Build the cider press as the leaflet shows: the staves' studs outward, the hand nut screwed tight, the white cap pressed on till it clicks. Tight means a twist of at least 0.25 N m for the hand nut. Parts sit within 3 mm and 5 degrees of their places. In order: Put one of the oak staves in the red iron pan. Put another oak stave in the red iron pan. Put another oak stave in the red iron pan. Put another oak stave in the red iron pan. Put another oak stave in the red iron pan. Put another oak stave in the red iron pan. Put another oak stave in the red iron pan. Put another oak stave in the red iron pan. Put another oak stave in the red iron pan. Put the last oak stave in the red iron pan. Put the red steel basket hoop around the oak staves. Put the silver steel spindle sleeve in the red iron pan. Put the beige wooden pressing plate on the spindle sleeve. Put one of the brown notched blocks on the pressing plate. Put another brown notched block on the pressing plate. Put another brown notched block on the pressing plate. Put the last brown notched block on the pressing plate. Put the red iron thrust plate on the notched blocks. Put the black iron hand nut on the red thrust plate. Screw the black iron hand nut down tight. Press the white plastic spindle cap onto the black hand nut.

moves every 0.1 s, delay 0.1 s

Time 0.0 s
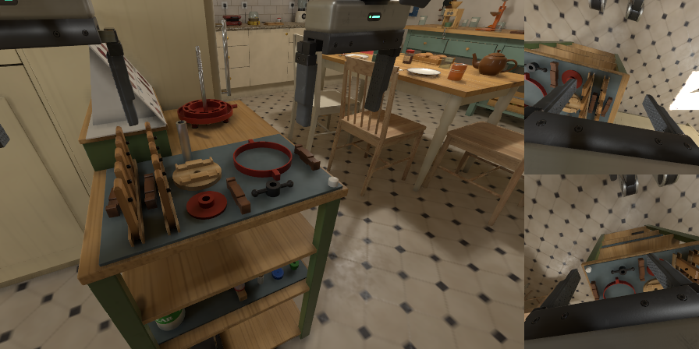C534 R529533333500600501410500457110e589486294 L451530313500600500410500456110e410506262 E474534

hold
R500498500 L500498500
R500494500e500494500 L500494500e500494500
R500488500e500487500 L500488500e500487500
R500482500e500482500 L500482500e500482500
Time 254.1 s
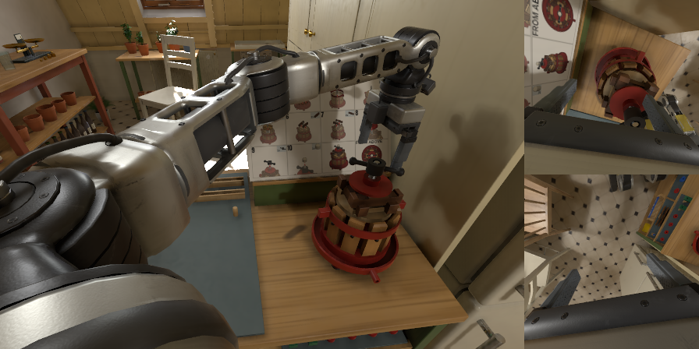C537 R610532223500600500439500579110e584485156 L566576367500600501525501403110e499531342 E552537

L468501477499484499500
L463501486499484500500
L462501497499485501500e462499506
L465500507499485500500
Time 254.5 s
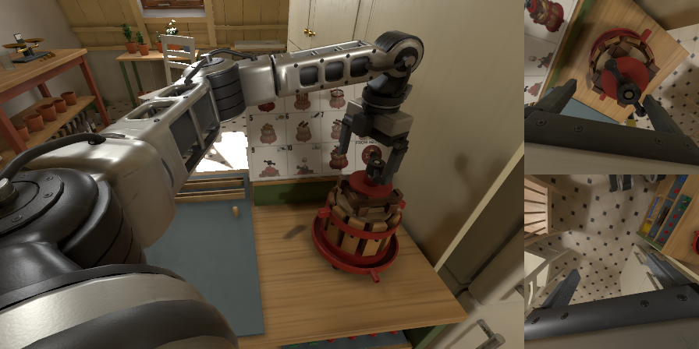C537 R610532223500600500439500579110e584485156 L553577358500600502548501413110e482532347 E552537

L472500517499485500500
L480501523499485500500
L490501526500484501500
L501500525500484501500
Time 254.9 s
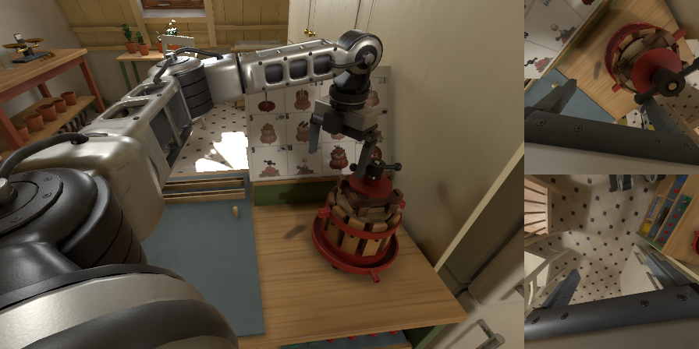C537 R610532223500600500439500579110e584485156 L541577364500600501567500426110e471532349 E552537

L512500519500485500500
L520501512500485500500
L526501502501485500500
L527500492501484500500
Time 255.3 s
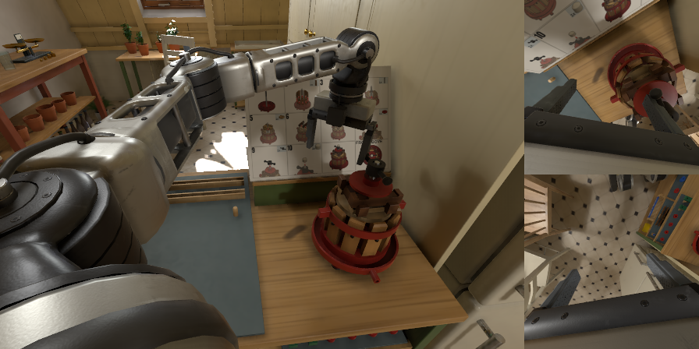C537 R610532223501600500439500579110e584485156 L545577372500600500583500444110e478532348 E552537

L524500481501484500500
L520500471500485500500
L511501463500485500500
L501501461500484500500
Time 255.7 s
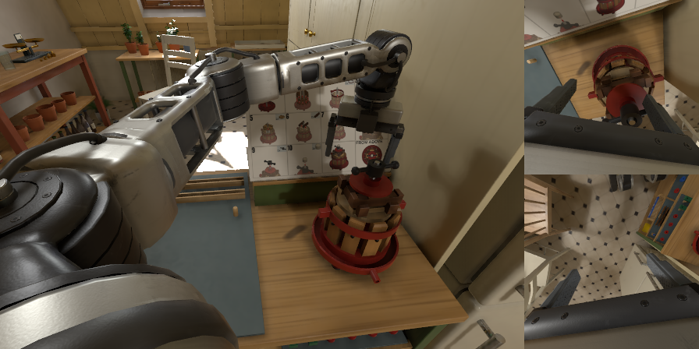C537 R610532223501600500439500579110e584485156 L555577364499600500594501466110e486532346 E552537

L490501463500484499500
L481501466499485500500
L474500473499485500500
L470500484499485500500
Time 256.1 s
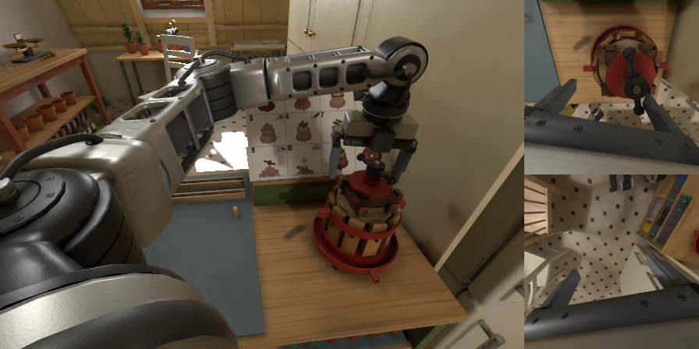C537 R610532223500600500439500579110e584485156 L551578348500600501599500489110e480533348 E552537

L470501497499488500500
L472501508499491501500
L478500519e480498499
L486500527e488495499
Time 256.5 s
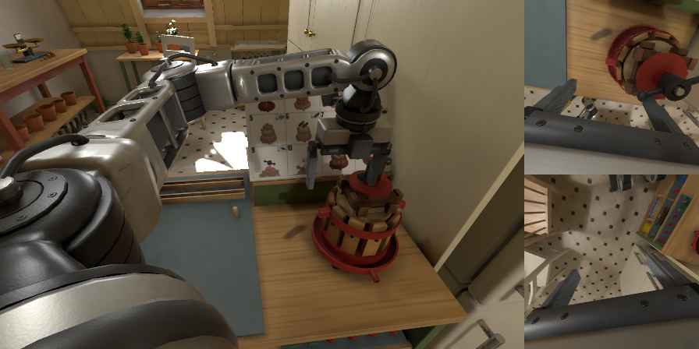C537 R610532223500600500439500579110e584485156 L539578346500600500600500508110e468534349 E552537

L497500531e499498500
L508501531
L519501525
L525501519501499500500
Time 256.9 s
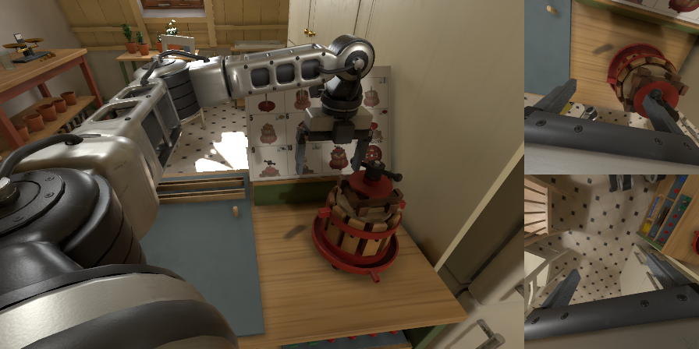C537 R610531223500600500439500579110e584485156 L537578358499600499600501509110e467533349 E552537

L529501508
L531501498
L528500486
L522500477
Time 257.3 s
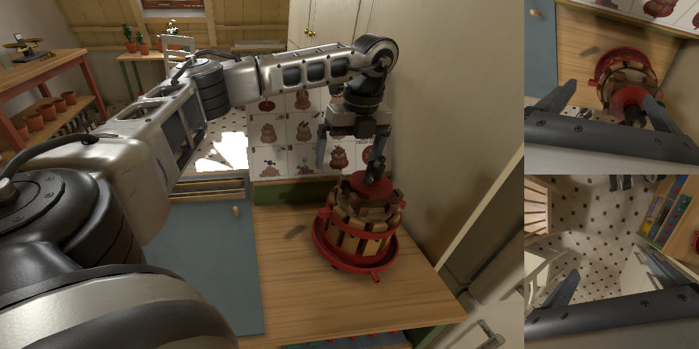C537 R610531223501600500439500579110e584485156 L550578362499600500600501509110e480533348 E552537

L512500471
L503501469
L491501471
L482500475
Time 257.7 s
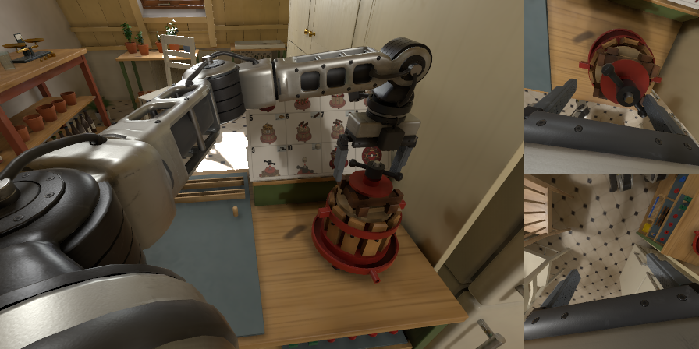C537 R610532223500600500439500579110e584485156 L555578351499600501600501510110e484533347 E552537

L474500483
L470501492
L469501504
L472500514
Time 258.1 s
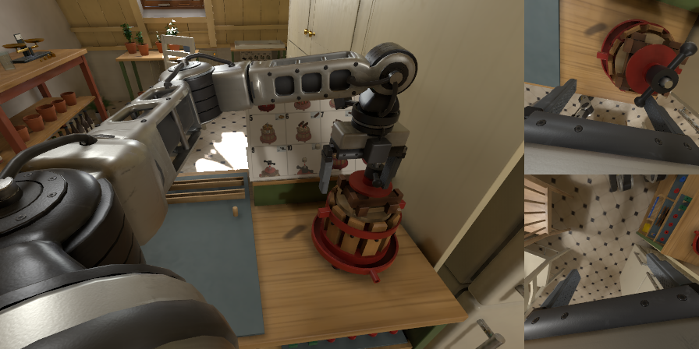C537 R610532223500600500439500579110e584485156 L545579343500600501600500510110e473534348 E552537

L479500523
L488501528
L499501531
L509500530e512496501
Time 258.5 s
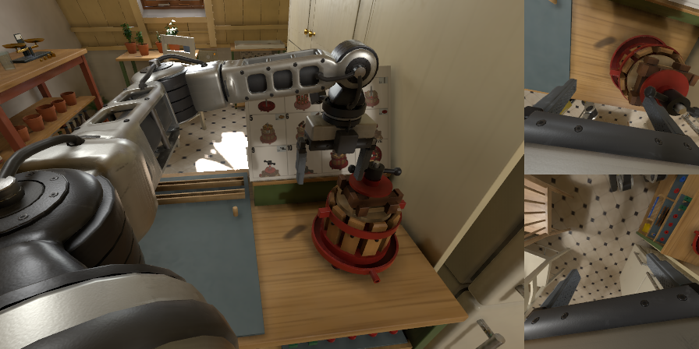C537 R610532223500600500439500579110e584485156 L536579352500600500600500509110e465534348 E552537

L519500524
L526501518
L529501507
L530501497
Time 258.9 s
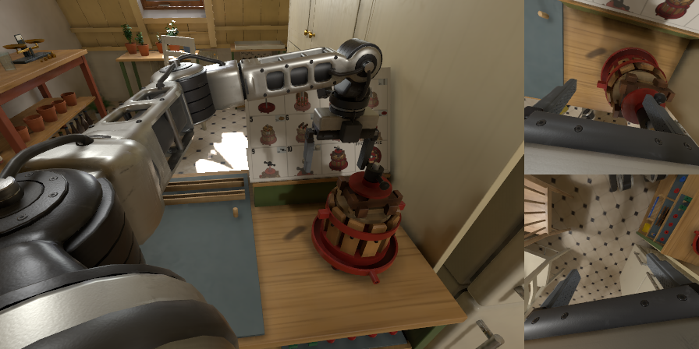C537 R610533223500600500439500579110e584485156 L543580363499600500600501509110e474534349 E552537

L527500487
L521500482
L513500482
L508500485500500500460
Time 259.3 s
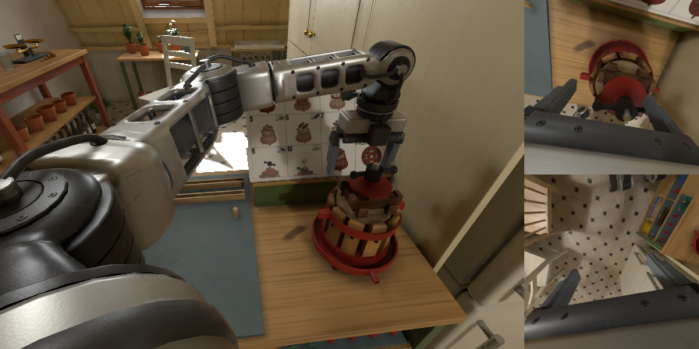C537 R610532223500600500439500579110e584485156 L554580358499600500600501510109e484534347 E552537

L511500492500500500460
L515500499500500500460
L510500501500500500480
hold
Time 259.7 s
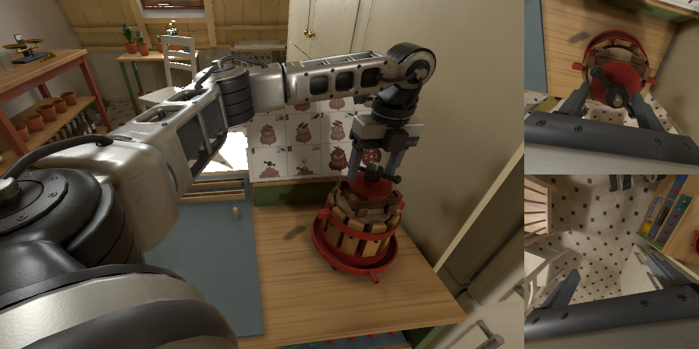C537 R610532223500600500439500579110e584485156 L559580354499600500600501510063e489534346 E552537

hold
hold
hold
hold
L500500501500522500500
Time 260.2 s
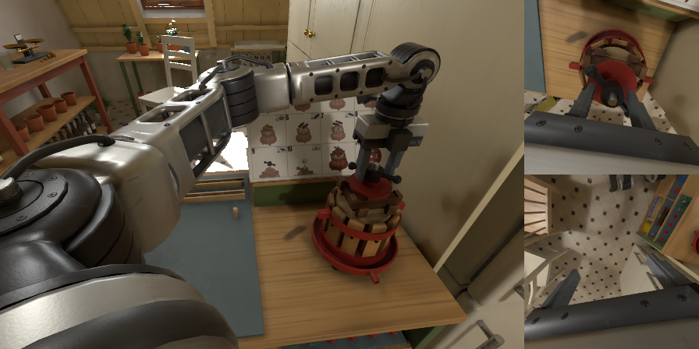C537 R610532223500600500439500579110e584485156 L560580354499600500600501510052e490534346 E552537

L500500501500545500500
L500500499500552500500
L500500499500552500500
L500500500500552501500
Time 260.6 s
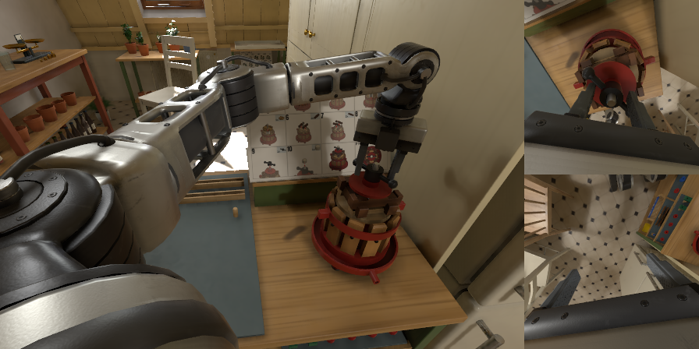C537 R610532223500600500439500579110e584485156 L560580355500600500586500449052e490534346 E552537

L500500500500552501500
L500500500499549500500
L500500500499544500500
L500500500500537500500
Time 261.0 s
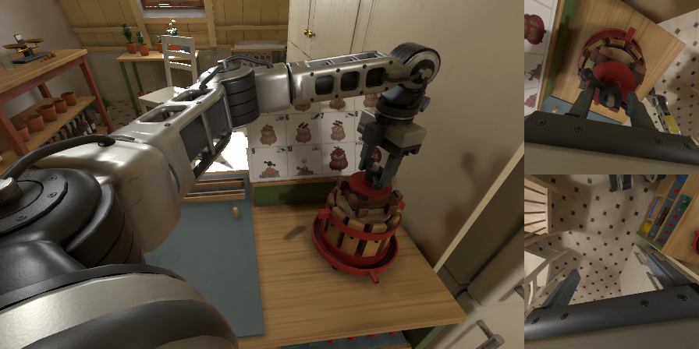C537 R610532223500600500439500579110e584485156 L560580355499600500526500404052e490534346 E552537

L500500500500530500500
L501499500500523500500
L501499500500517500500
L501500499500514499500
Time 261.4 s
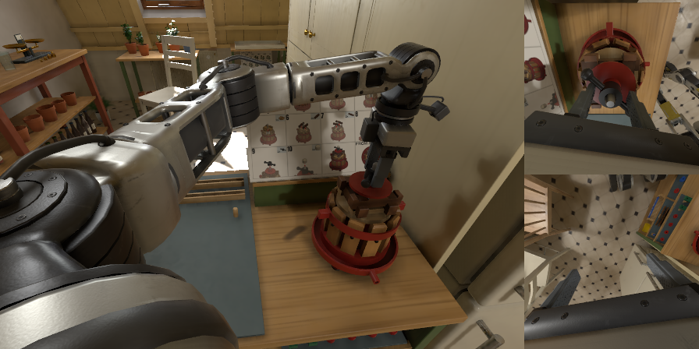C537 R610532223500600500439500579110e584485156 L560580355499600500484500401052e490534345 E552537

L500500499500513499500
L500500500500512500500
L501500499499512500500
L501500499499513500500
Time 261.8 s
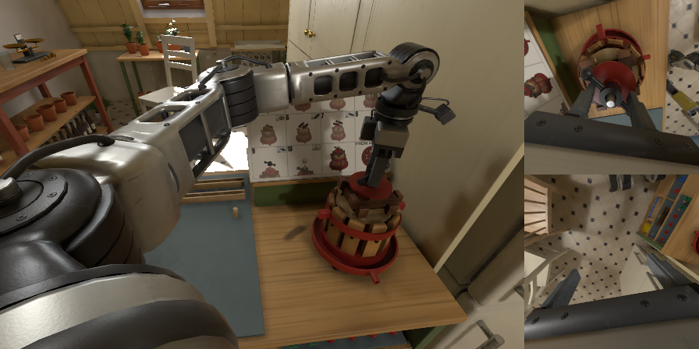C537 R610532223500600500439500579110e584485156 L560580355500600501465500406052e490534346 E552537

L501500499500513500500
L501500499500512500500
L501500499500513500500
L501500499500513500500
